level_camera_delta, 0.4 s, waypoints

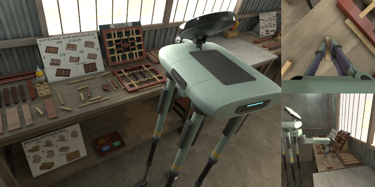R 370 830 1362, -8 91 -42, -98 0 20, 13. Base. Camera 861, 7 63 77, 99 -11 0

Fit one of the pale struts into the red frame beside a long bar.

R499475498500499500488 B500500500
